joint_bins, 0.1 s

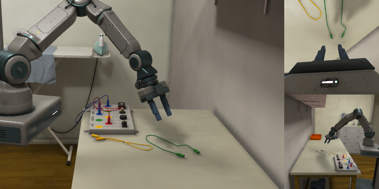R joints -58 48 -56 111 -122 -21 12, 618 91 146, 46 -19 -86, 64 74 18, 42. Torso joints 514. Camera 747 -1270 605, -15 95 -27, 99 17 4

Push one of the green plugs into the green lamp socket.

132 139 134 122 131 142 123 96 128
